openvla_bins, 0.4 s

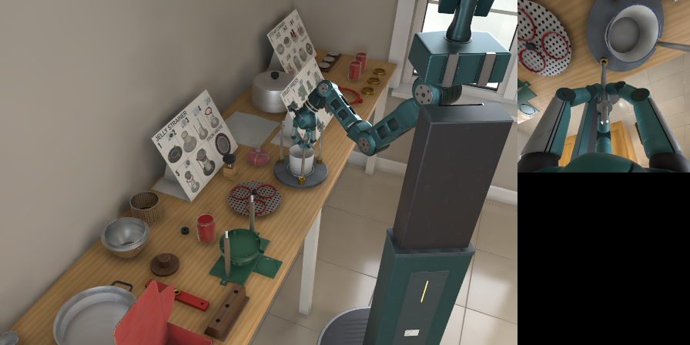R 178 -110 1997, 0 79 61, 99 -9 13, 5, tips 0 -10 151, 10 6 152, -10 6 152. Base. Camera 2144, 0 -79 -61

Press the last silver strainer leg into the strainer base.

128 131 130 128 128 128 33 128 128 128 128 128 128 128 128 128 128 128 128
